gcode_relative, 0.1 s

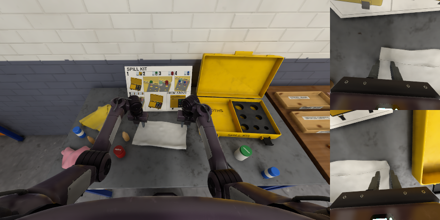R 540 -124 46, 0 0 -100, -11 -99 0, 27. L 562 157 16, 0 0 -100, -14 -99 0, 29. Base. Head 0 52. Camera 132 0 716, 62 0 -79, 0 -100 0

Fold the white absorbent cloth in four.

T2 G91 G1 X0.3 Y-0.1 Z-0.4
